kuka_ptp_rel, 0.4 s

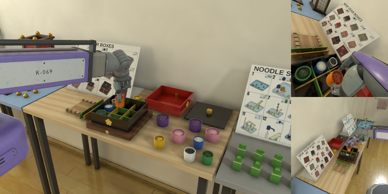R joints 12 79 43 31 -55 -57, 637 -38 128, 0 0 -100, 84 54 0, 18, tips 14 19 122, 15 71 123, 7 34 77, -8 29 70, -17 31 62. Torso joints 691. Base. Camera -168 -598 619, 79 42 -45, 47 -88 0

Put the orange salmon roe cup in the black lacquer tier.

PTP_REL {A1 -0.01, A2 -1.07, A3 1.2, A4 0.39, A5 0.92, A6 -0.67}
GRIP(4.1)
SET_thumb({thumb_x 0.4, thumb_y -5.0, thumb_z 0.3})
SET_index({index_x -0.9, index_y 3.2, index_z 0.1})
SET_middle({middle_x -0.1, middle_y 1.1, middle_z 4.4})
SET_ring({ring_x 0.6, ring_y 1.4, ring_z 3.5})
SET_little({little_x -1.1, little_y 0.8, little_z 3.6})
